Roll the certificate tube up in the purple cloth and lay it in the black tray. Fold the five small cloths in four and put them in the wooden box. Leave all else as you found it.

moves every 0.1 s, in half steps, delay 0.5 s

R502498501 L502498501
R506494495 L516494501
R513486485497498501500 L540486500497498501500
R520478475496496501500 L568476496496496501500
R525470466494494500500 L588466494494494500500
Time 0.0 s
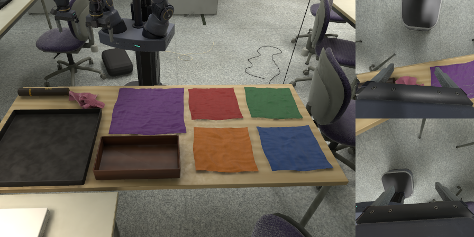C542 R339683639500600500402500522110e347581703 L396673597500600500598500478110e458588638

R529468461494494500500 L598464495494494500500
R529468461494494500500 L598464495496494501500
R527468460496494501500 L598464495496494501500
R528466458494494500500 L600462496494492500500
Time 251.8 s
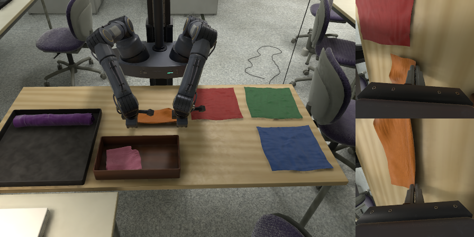C542 R450727494498588548504548412002e417638526 L505727496497588548504548412002e529634531

hold
R500498500
R499496496498500499500 L499496496498500499500
R501496490494500500500 L499496489494500500500
R502494482490500499500 L502494482490500499500
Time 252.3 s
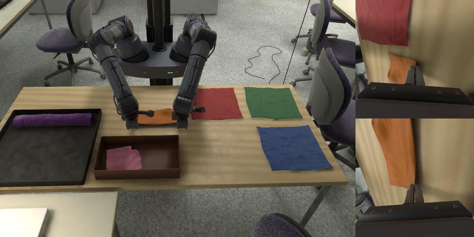C542 R450728492498588548504548412002e417639525 L505728495498588548504548412002e528635531

R501494477489500501500 L503494478490500499500
R501494475489500501500 L501496475490500499500
R501496475490500499500 L500498475489500501500
R501498475492500500500 L501498475492500500500
R501500475492500500500 L501498477492500500500
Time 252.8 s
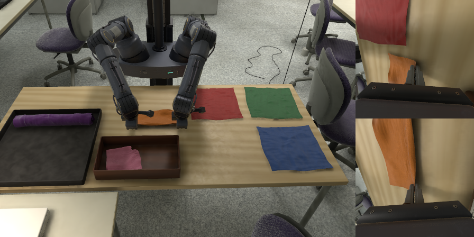C542 R450728491498589545504545411002e417639525 L505728493498589545504545411002e528635531

R502500482494500500500 L502498482
R499498489 L501498490496500501500
R499498496498500499500 L501498496
L500498500
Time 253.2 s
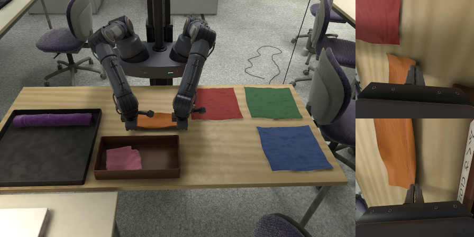C542 R450727485498592539504539408002e418639525 L506727488498592539504539408002e527635531

hold
R499498502
hold
hold
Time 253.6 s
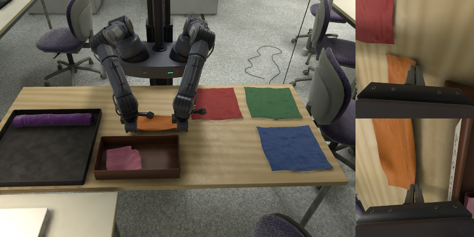C542 R451727481498593536504536407002e420640525 L506727484498594535504535407002e527636531

R500484515498500499500 L500484515498500499500
R498466527 L500468527
R498448541496500501500 L498448539496500499500
R498442547 L498442547
R498436552496500501500 L498436552496500501500
R498436552 L498436552496500501500
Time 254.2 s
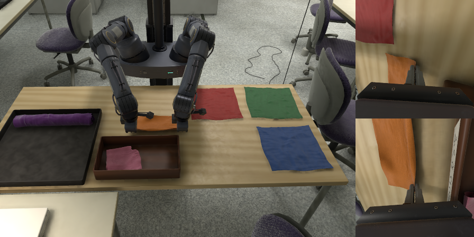C542 R451727481499594535505535407002e420640525 L506727484498594535504535407002e527636531

R498436552496500499500 L498436552
R499440550 L499440550498500499500
R498444554496500499500 L498444554496500499500
R498450558496500501500 L497448558496500501500
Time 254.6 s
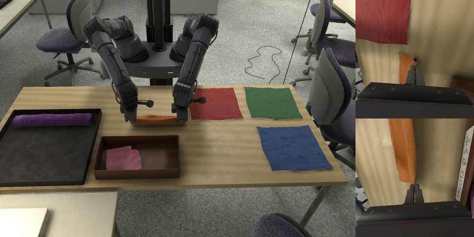C542 R450716490498595533504533406002e415628529 L505717492499594533505533406002e530624536

R497456564496500501500e474454544 L497456564496500501500
R497464570 L497464570496500501500
R496476574498500499500 L496476574
R497486575498500499500 L497486575498500499500
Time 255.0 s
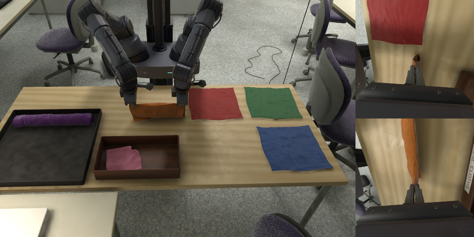C542 R450704500499595530505530405002e409613538 L505704503499595530505530405002e533609545

R496494578498500499500 L499494577
R496500578 L498500579498500499500
R498502581498500499500 L496502580
R497502575 L497502577
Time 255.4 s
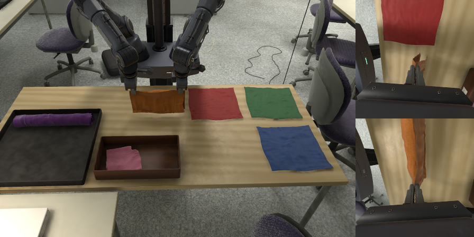C542 R449695514499596527504527404002e404602548 L504695516498596527505527404002e537597557

R498500560 L498502560500500500500
R498500539500500500500 L498500539
R500500521 L498500518
R500500508 L500500508
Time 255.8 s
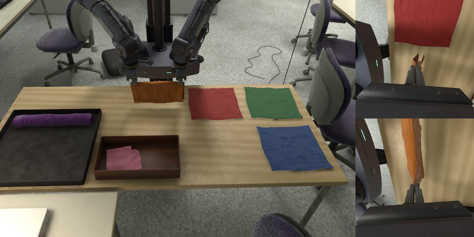C542 R448695530499597525504525403002e401595557 L504695533499597525505525403002e539590567

hold
hold
hold
R500506492 L501504490
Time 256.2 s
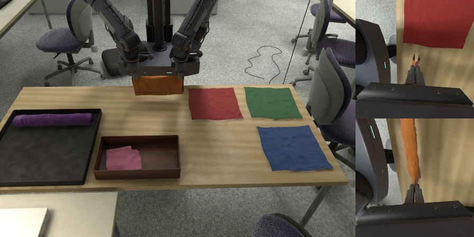C542 R448695541499597525504525403002e399591564 L503695544499597525505525403002e541586574

R500512479 L500512479
R500516466 L502518467
R502516459502500501500 L502518459
R502516454 L504514455502500501500
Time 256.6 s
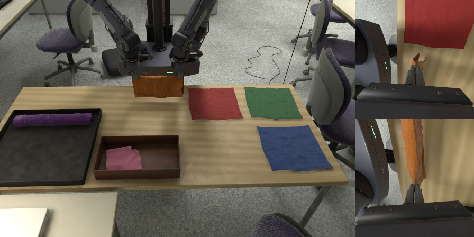C542 R448695541499597525505525403002e399591565 L503695544499597525505525403002e541586574

R502514453502500501500 L502514454
R502512454504500501500 L502512454504500501500
R502512454504500501500 L502512454
R502514453503500499500 L502512453504500499500
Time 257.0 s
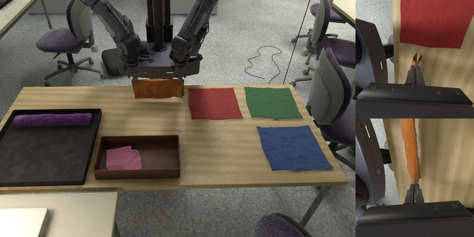C542 R448698536499597525505525403002e400593561 L503698539499597526505526403002e540588570

R502514454503500499500 L502514453
R503512457504500501500 L502514454503500499500
R504512455504500501500 L504512455504500501500
R503516457504500499500 L502516459504500501500
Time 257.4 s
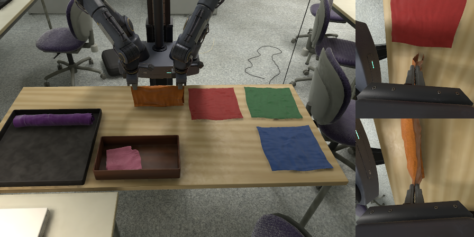C542 R448701527499596528504528404002e402598553 L504701530498596528505528404002e539593562

R501522458506500500500 L502522459506500500500
R501528465506500500500 L501528463506500500500
R502532467508500500500 L501532465508500500500
R502534467508500500500 L501534469508500500500
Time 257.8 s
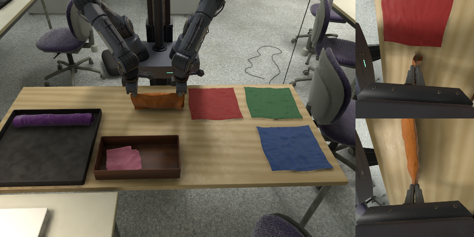C542 R449704517499595530504530405002e404604546 L504704519499595530505530405002e537599554

R502536467508500500500 L501536469508500500500
R501536469506500502500 L501536469506500500500
R501534469504500501500 L501534469504500499500
R502534467504500499500 L501534469504500501500
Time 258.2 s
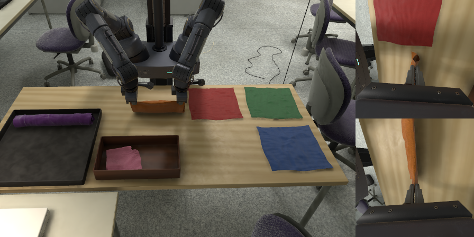C542 R449709507499593535505535407002e407612539 L505709510498593536504536407002e535607547

R502536467504500499500 L502536467504500501500
R501536469504500501500 L502536467504500499500
R501534471504500501500 L501534469504500499500
R501526477 L501526477
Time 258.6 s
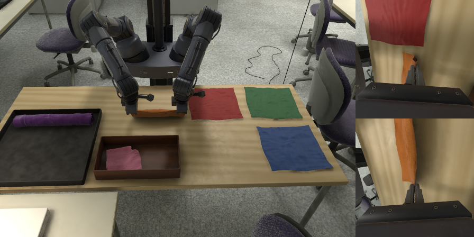C542 R450717500498591541504541409002e411623532 L505717502498591541504541409002e532618539

R500514485 L500516485
R500506494
R501502498500500500500 L501502498500500500500
hold
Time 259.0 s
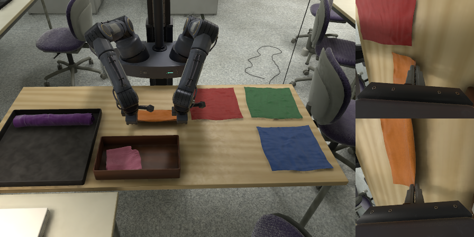C542 R450725493498590544504544410002e415633527 L505725495498590544504544410002e530629533

hold
R499498502
hold
R499498502500500500516 L499498502500500500516
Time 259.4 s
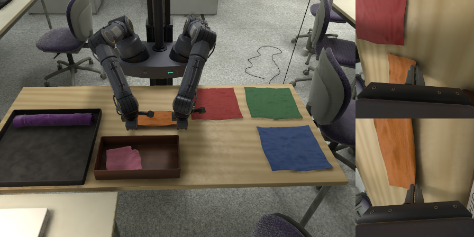C542 R450728490498589545504545411002e418639525 L505728492498589545504545411002e528636531

hold
R499496502 L499496502
hold
R500494500 L500494500
R501494496 L501492496
R500490492 L500490492
R500482485 L500482485
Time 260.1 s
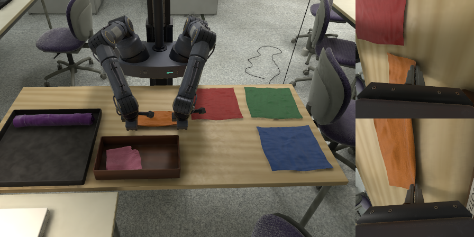C542 R450728489498589545504545411002e418640525 L505728492498589545504545411004e528636531

R502476482 L499476483
R502482488 L499482489
L501492498
R499498502
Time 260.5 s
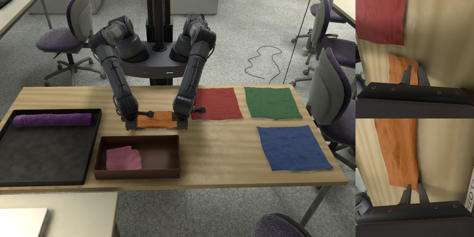C542 R450727489498589545504545411018e419640525 L506727491498589545504545411018e528636531

hold
R499496504498502499503 L499498502500500500503
R501486509494508498500 L499486497495506503500
R503474516490514497505 L496472492488512505505
